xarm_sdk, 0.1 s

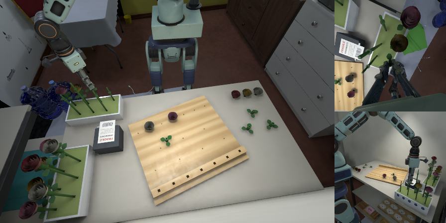R 394 -404 984, 0 0 -100, -72 -69 0, 12. Base. Camera 904 -18 1524, -53 -3 -85, 2 100 -5
arm.set_servo_cartesian([394.5, -403.8, 984.4, 180.0, 0.2, -46.3])
arm.set_gripper_position(76)
base.move(0.0, 0.0, 0.0)

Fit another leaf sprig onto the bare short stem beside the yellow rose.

arm.set_servo_cartesian([394.5, -403.8, 981.4, 180.0, 0.1, -46.3])
arm.set_gripper_position(73)
base.move(-0.2, -0.1, 0.0)
